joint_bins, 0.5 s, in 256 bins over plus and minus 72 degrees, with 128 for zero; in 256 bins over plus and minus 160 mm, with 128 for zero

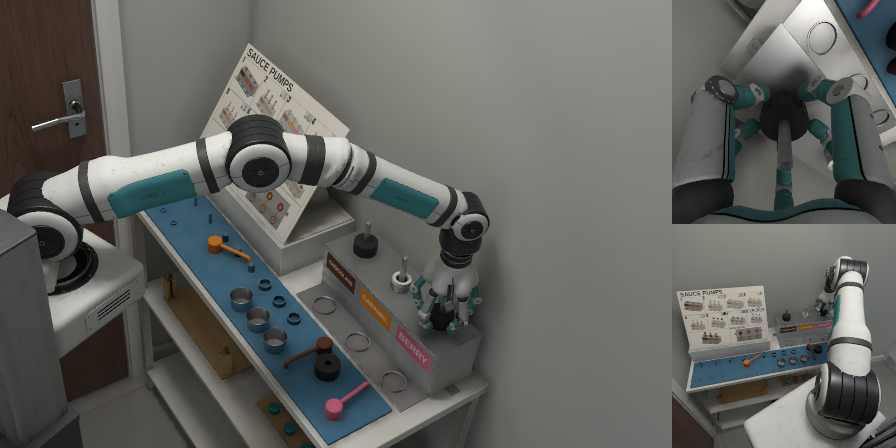R joints 45 65 52 0 63 -106, 562 -509 156, 0 0 -100, 48 88 0, 58, tips 0 -37 146, 35 -12 147, 22 30 146, -22 30 147, -36 -12 147. Torso joints 735. Base. Camera -564 -906 1330, 66 39 -64, 57 -82 9

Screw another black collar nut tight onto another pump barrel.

128 128 128 128 128 33 78 128 132 128 124 130 128 126 125 128 131 125 128 132 130 128 128 128 128 128
